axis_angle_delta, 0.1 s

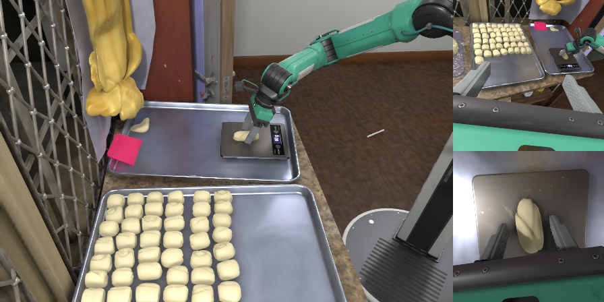R 429 -601 46, 26 -26 -93, -70 -71 0, 63. L 532 -2 404, 30 -87 -39, -94 -34 3, 110. Camera 1201 -83 764, -60 -47 -65, -63 78 2

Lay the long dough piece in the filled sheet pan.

right position: 0.1 -0.1 -0.3; rotation: -0.42 -0.87 -0.28 0.1
left position: 0.0 0.0 0.0; rotation: -0.77 -0.63 -0.09 0.1
